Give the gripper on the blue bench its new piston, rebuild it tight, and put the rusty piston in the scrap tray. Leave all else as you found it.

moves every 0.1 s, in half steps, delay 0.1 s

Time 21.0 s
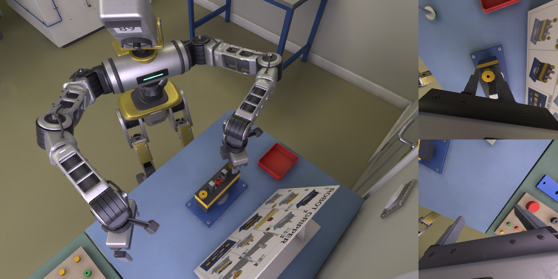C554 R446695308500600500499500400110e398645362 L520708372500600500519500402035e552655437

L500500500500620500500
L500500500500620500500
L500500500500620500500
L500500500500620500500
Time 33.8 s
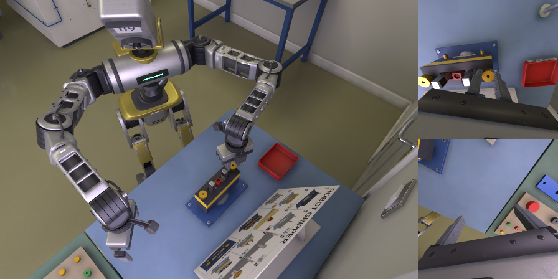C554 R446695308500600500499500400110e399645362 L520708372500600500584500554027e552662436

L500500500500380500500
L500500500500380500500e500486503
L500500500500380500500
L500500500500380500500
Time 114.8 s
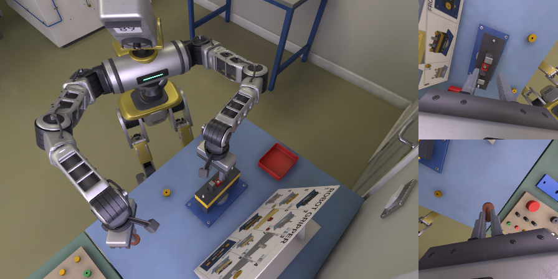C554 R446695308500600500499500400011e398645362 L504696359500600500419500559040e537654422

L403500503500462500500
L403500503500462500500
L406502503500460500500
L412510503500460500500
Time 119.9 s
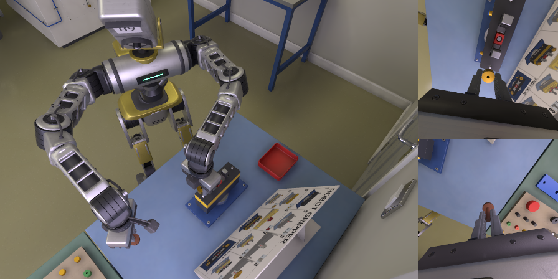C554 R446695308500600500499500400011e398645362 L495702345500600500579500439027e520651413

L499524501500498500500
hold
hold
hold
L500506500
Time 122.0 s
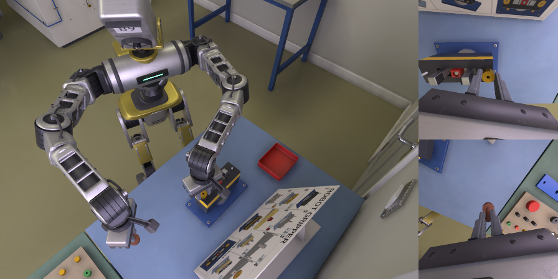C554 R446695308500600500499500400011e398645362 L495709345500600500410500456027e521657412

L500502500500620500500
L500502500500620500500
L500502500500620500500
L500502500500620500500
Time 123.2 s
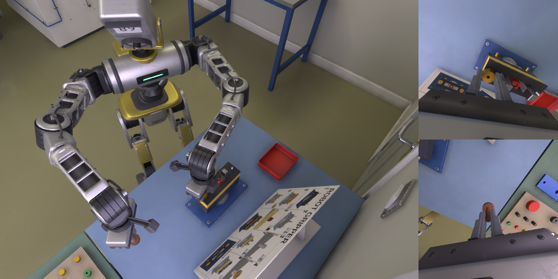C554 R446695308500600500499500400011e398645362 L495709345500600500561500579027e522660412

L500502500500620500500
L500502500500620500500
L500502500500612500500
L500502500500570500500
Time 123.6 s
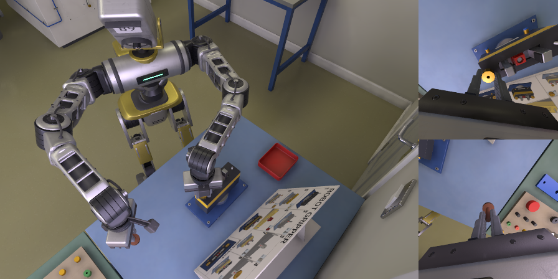C554 R446695308500600500499500400011e398645362 L495709345500600500600500502027e522660412

hold
L500502500500504500500
hold
hold
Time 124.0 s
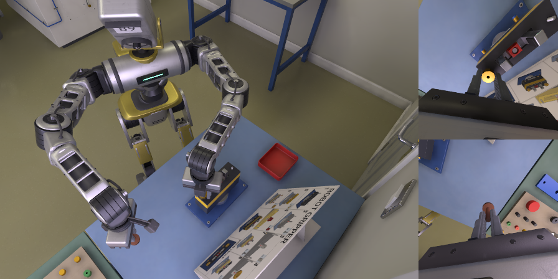C554 R446695308500600500499500400011e398645362 L495709345500600500598500481027e521660412

L500502500500448500510
L500502500500398500508
L500502500500380500500
L500498500500380500500
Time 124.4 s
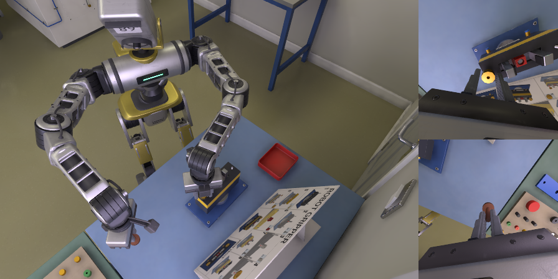C554 R446695308500600500499500400011e398645362 L495709345500600500596500528035e521661412

L500498500500380500500
L500500500499380499500
L500500500499380499500
L500500500499380501500e503490503
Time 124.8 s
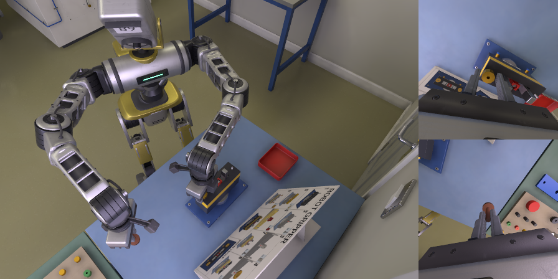C554 R446695308500600500499500400011e398645362 L495709345501600500527500596035e521660412

L500500500499382501500
L501500501500382500500
L500498500500380500500
L500500500500380500500
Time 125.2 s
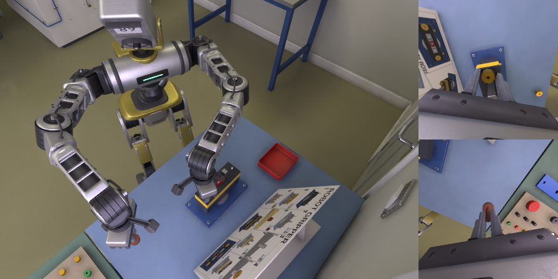C554 R446695308500600500499500400011e398645362 L495709345500600500442500582035e521658412

L500500500500380500500
L500500500500380500500
L500500500500380500500
L500500500500380500500
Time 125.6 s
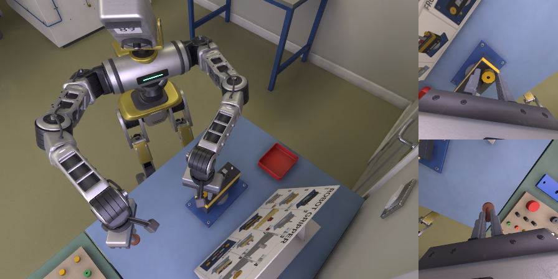C554 R446695308500600500499500400011e398645362 L495709345500600500400500506035e521658412

L500500500500380500500
L500500500500380500500
L499500501500380500500
L500500500499380499500
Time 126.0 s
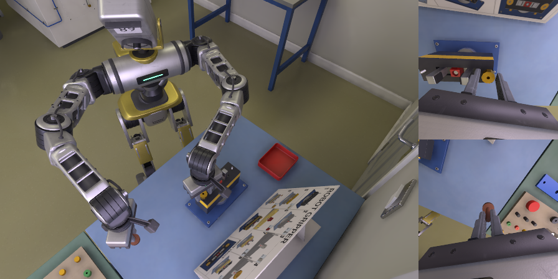C554 R446695308500600500499500400011e398645362 L495709345500600500433500425035e521657412

L500500500499382499500
L500500500500382500500
L500500500500380500500
L500498500500388500500
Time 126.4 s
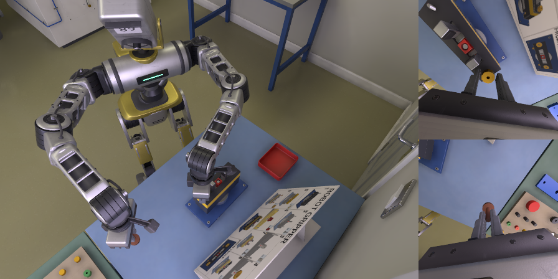C554 R446695308500600500499500400011e398645362 L495709345500600500505500400035e521656413

L501500501500430500500
L501500501500482500479
L500500500500546500500
L500500500500596500500
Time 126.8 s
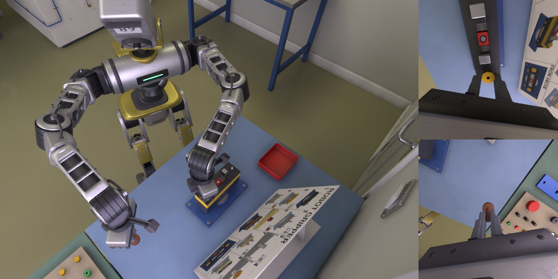C554 R446695308500600500499500400011e398645362 L495709345501600500540500408026e521655413

L500500500501616501500
L499500501500618500500
L499500501500620500500
L499500501500620500500
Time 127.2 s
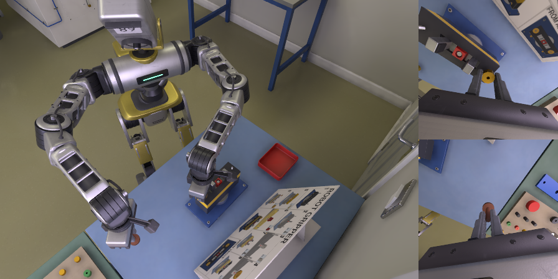C554 R446695308500600500499500400011e398645362 L495709345500600500458500409026e521656413

L499500501500620500500
L499500501500620500500
L500500503500620500500
L500500503501620499500
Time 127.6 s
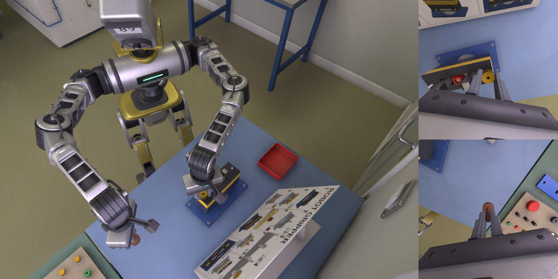C554 R446695308500600500499500400011e398645362 L495709345500600499401500488026e522658413

L500500503501620499500
L501500501500620500500
L501500501501620499500
L501500501501620499500
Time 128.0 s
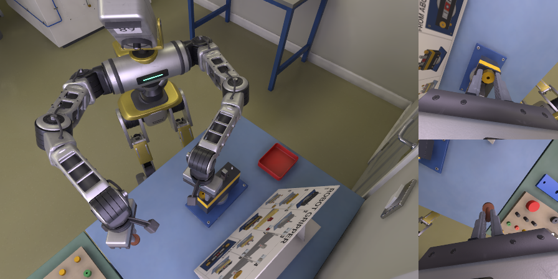C554 R446695308500600500499500400011e398645362 L495709345500600500429500570026e521659412

L501500501500620500500
L501500501500620500500
L501500501500620500500
L501500501500620500500
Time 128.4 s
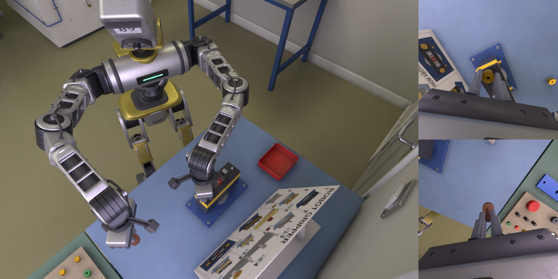C554 R446695308500600500499500400011e398645362 L495709345500600500510500599026e522660412

L503500500500620500500
L503500500500620500500
L501500499499618499500
L501500499499618499500
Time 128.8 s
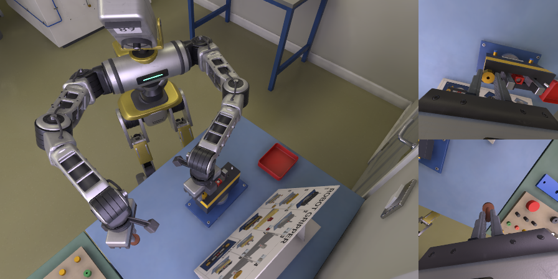C554 R446695308500600500499500400011e398645362 L495709345500600500577500563026e522660412

L501500499500620500500
L501500499500612500500
L501500499499570499500
L500500500500518500510
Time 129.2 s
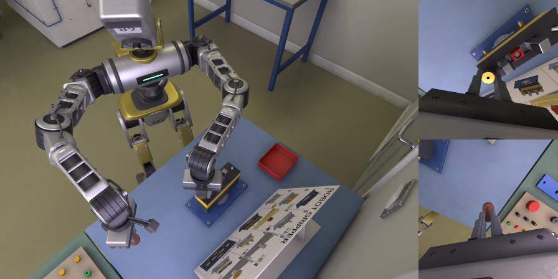C554 R446695308500600500499500400011e398645362 L495709345500600500599500486026e522661412

L500500500500456500509
L500500500500406500500
L500500500499384499500
L500498500499380499500
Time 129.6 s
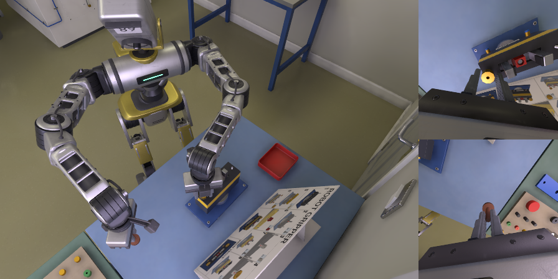C554 R446695308500600500499500400011e398645362 L495709345500600500596500528035e522661412

L500498500500380500500
L500500500499380501500e500490497
L500500500500380500500
L500500500500380500500
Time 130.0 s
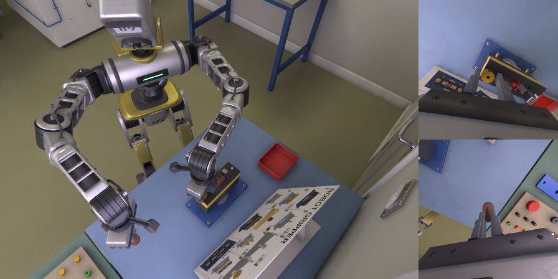C554 R446695308500600500499500400011e398645362 L495709345500600500538500592035e522660412

L499502501500380500500
L500500500500380500500
L500500500500380500500
L499500501500380500500
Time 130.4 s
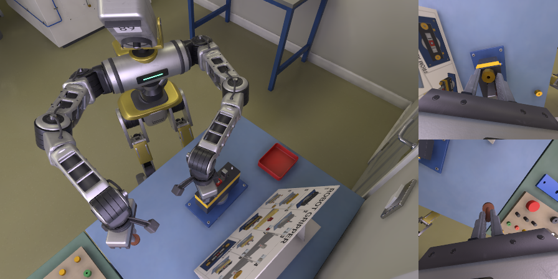C554 R446695308500600500499500400011e398645362 L495709345500600500451500587035e522659412

L500500500499382501500
L500498500499382499500
L500500500500380500500
L500500500500380500500
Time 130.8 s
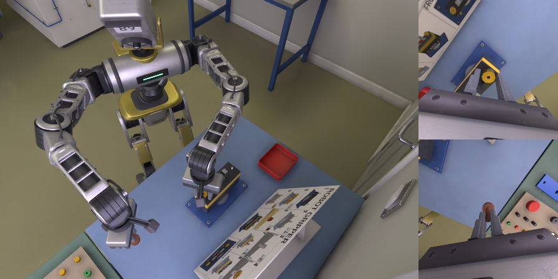C554 R446695308500600500499500400011e398645362 L495709345500600500400500506035e522658412

L500500500500380500500
L500498500500380500500
L500500500500380500500
L500500500500380500500
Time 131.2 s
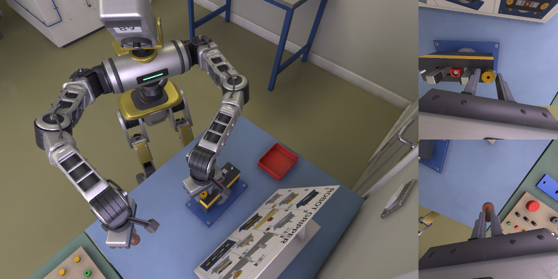C554 R446695308500600500499500400011e398645362 L495709345500600500425500434035e521657412

L500500500500380500500
L500500500500380500500e497488503
L500500500500380500500
L500498500500390500500
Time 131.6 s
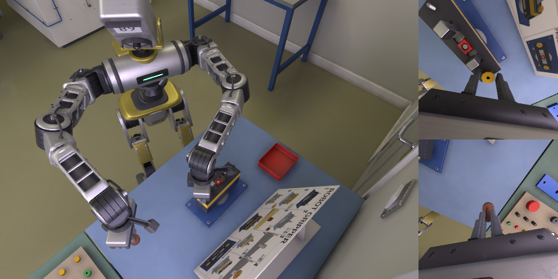C554 R446695308500600500499500400011e398645362 L495709345500600500517500401035e521655413

L499500501500430500500
hold
L500500500500496500500
hold
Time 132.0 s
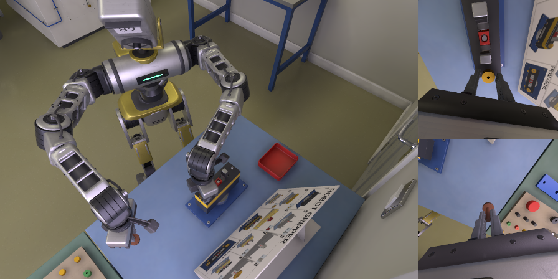C554 R446695308500600500499500400011e398645362 L495709345500600500546500411035e521655413

L500500500500508500479
L500500500500550500500
L500500500500596500500
L500500500500616500500
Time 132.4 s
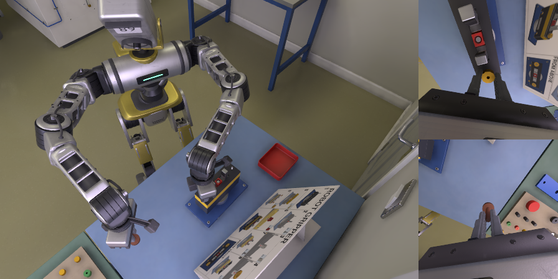C554 R446695308500600500499500400011e398645362 L495709345500600500523500403027e521655413

L500500500500620500500
L500500500500620500500
L500500500500620500500
L500500500500620500500
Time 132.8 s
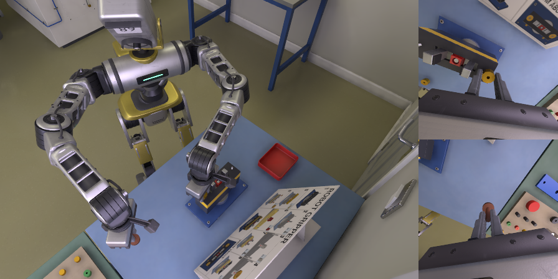C554 R446695308500600500499500400011e398645362 L495709345500600500438500421027e521657413

L500500500500620500500
L500500500500620500500
L500500500500620500500
L500500500500620500500
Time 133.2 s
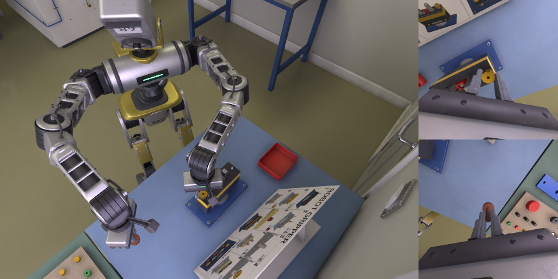C554 R446695308500600500499500400011e398645362 L495709345500600500400500499027e521658412

L500500500500620500500
L500500500500620500500
L501500501500620500500
L501500501500620500500
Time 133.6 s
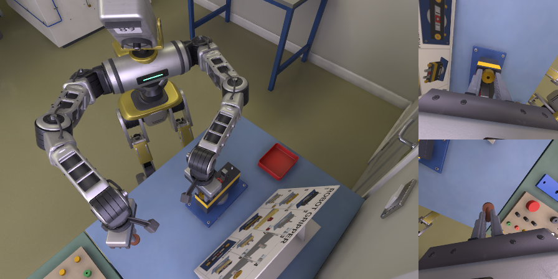C554 R446695308500600500499500400011e398645362 L495709345500600500437500578027e521659412

L500500500500620500500
L500500500500620500500
L500500500500620500500
L500500500500620500500
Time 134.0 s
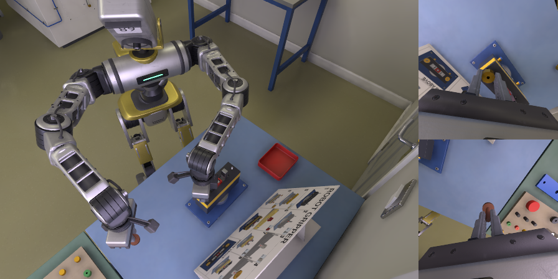C554 R446695308500600500499500400011e398645362 L495709345500600500521500598027e521660412

L500500500500620500500
L500500500500618500500
L500500500500618500500
L500500500500620500500
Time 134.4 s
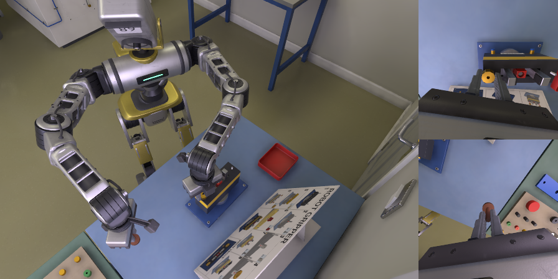C554 R446695308500600500499500400011e398645362 L495709345500600500589500545027e522660412

L500500500500612500500
L500500500500570500500
L500500500500518500510
L500500500500456500508
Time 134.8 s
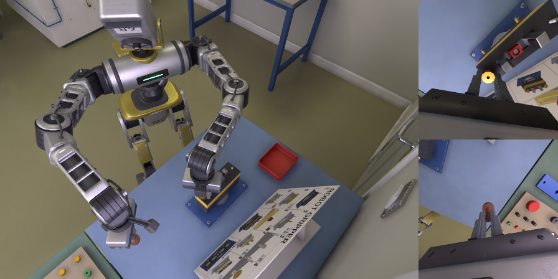C554 R446695308500600500499500400011e398645362 L495709345500600500598500483027e522661412

L500500500500406500500
L500500500500384500500
L500500500500380500500
L500500500500380500500
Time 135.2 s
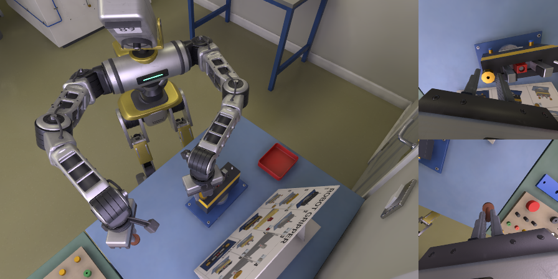C554 R446695308500600500499500400011e398645362 L495710345500600500587500548035e522661412

L500500500500380500500
L500500500500380500500
L500500500500380500500
L500500500499380499500
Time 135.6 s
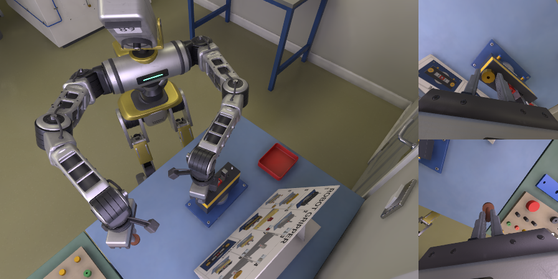C554 R446695308500600500499500400011e398645362 L495710345500600501505499600035e521660412

L500500500499380499500e501486504
L500498500499380501500
L501498501499380501500
L500500500500380500500
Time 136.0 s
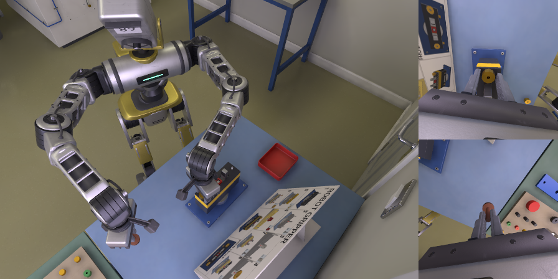C554 R446695308500600500499500400011e398645362 L495709345500600500433500574035e521658412

L500500500500382500500
L499500501500382500500
L501500501500380500500
L500500500500380500500
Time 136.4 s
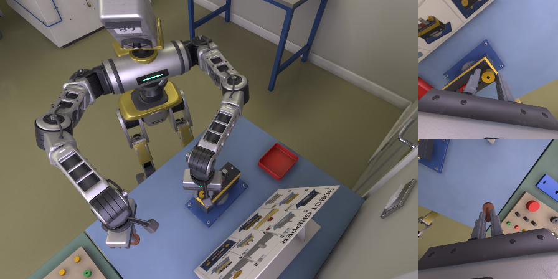C554 R446695308500600500499500400011e398645362 L495709345500600500400500495035e521657413

L500500500500380500500
L500500500500380500500
L500500500500380500500
L500500500500380500500
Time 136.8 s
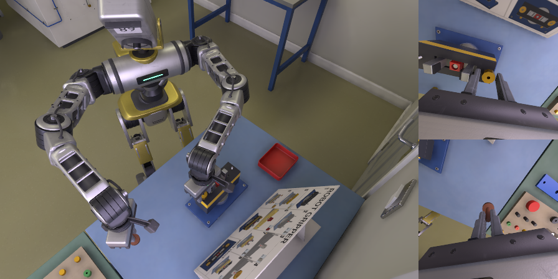C554 R446695308500600500499500400011e398645362 L495710345500600500451500413035e521656413

L500500500500380500500
L500500500500380500500
L499500501500388500500
L499500501500430500500
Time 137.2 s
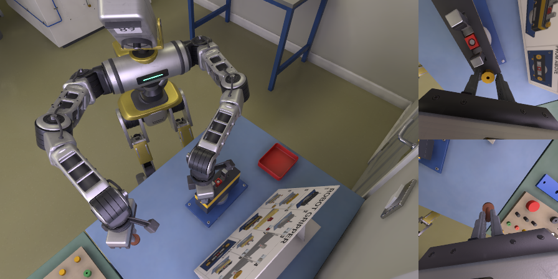C554 R446695308500600500499500400011e398645362 L495710345500600500536500407035e521655413

L500500500500484500479
L500500500500546500500
L500500500500594500500
L500500500500616500500
